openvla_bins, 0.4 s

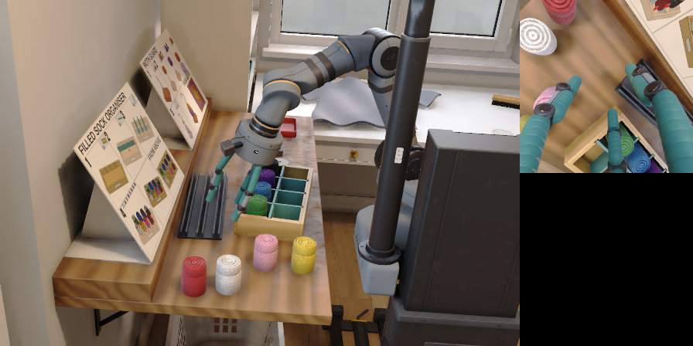R -71 70 1413, -39 81 43, -92 -37 -13, 71. Base. Camera 839, 6 -89 -45

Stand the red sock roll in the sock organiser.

94 159 64 130 95 112 142 128 128 128
